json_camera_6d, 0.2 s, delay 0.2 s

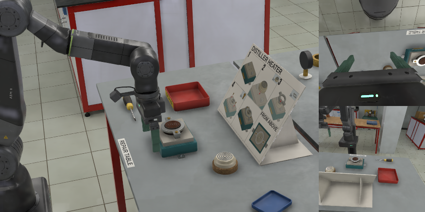R -24 88 1503, 7 89 46, -25 -43 87, 110. Base. Camera 1007, -7 -89 -46
{"arm": {"position": [-0.024, 0.088, 1.503], "rotation": [-0.965, 0.177, -0.194, -0.253, -0.427, 0.868], "gripper": 0.110}, "base": [0.000, 0.000, 0.000]}

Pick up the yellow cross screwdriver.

{"arm": {"position": [-0.023, 0.088, 1.504], "rotation": [-0.965, 0.178, -0.193, -0.253, -0.428, 0.868], "gripper": 0.110}, "base": [0.048, 0.077, 0.001]}
